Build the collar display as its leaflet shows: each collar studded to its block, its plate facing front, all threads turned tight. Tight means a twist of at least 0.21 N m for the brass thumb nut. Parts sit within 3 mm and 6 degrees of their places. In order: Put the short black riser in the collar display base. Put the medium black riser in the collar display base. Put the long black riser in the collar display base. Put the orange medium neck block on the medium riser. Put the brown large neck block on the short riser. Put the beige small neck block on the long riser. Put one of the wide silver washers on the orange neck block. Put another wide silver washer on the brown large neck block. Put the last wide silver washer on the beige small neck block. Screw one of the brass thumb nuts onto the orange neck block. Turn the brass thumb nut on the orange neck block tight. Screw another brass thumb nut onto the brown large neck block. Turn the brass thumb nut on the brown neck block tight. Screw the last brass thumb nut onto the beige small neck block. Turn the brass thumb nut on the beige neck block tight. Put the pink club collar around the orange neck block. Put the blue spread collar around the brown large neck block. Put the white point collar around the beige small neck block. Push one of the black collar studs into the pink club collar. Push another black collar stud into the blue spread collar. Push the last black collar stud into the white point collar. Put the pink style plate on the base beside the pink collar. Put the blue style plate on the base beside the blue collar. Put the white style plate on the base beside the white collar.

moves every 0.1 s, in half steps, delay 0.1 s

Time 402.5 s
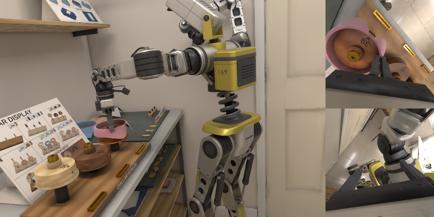C514 R572514597565564460530430435110e604452618 L444575491502600494524494403007e492510443

L500522500
L500518500
L500510500
L500502500500500500516
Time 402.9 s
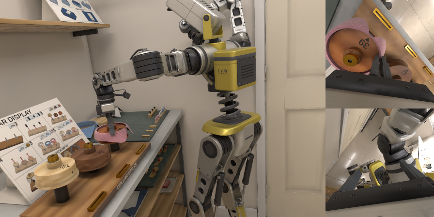C514 R572514597565564460530430435110e604452618 L444579491502600494524494403007e491511443

hold
hold
L500502502
hold
hold
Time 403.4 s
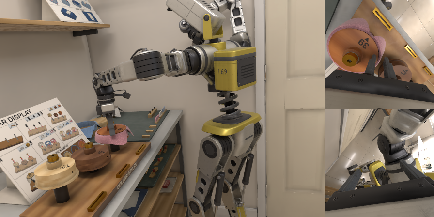C514 R572514597565564460530430435110e604452618 L444579491502600494525494403022e492511443

L500498502
L500480502
L496456504500500500504
L483440523502498500500
L465436546506498502500
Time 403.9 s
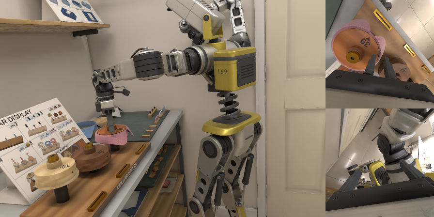C514 R572514597565564460530430435110e604452618 L443574492502600494525494403027e492510443

L448458569506498502500
L439484582506496502500e410522545
L435502588504496502500
L435512588502496502500
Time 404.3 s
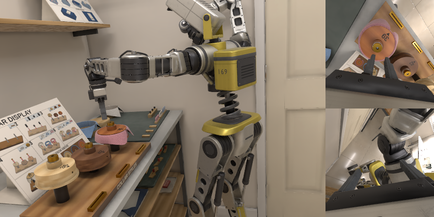C514 R572514597565565460530430435110e603451618 L433565506501600499527498404027e478513450

L435522586502496500500
L435524586502496500500
L435524584500496502500
L437524584500496502500
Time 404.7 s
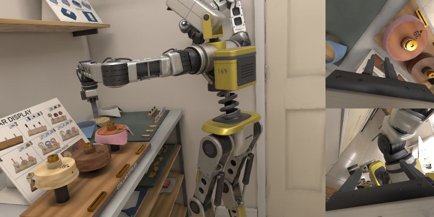C514 R572514597565564460530430435110e603451618 L419569525501600500530500405027e459517466

L437526584500494502500
L435526584
L435526584500496502500
L435526584500496502500
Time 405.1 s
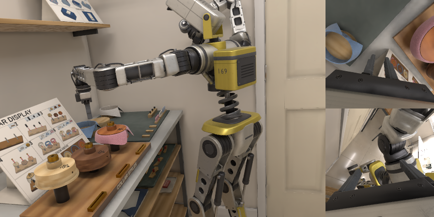C514 R572514597565565460530430435110e603451618 L405574544501600500533500406027e448522486

L437526582500496502500
L442530573500496502500
L463536546
L483540517
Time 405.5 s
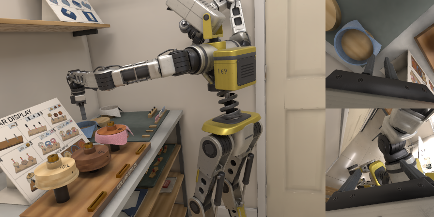C514 R572514597565565460530430435110e603451618 L392580562502600500536499407027e443526511

L494528500
hold
hold
hold
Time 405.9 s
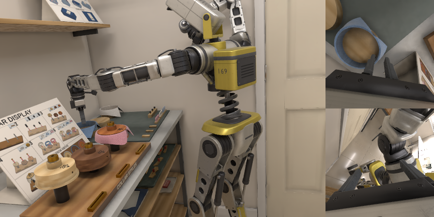C514 R572514597565564460530430435110e603451618 L390585564501600500536500407027e443528516

L498520496
L496540496
L498544498
L500536500
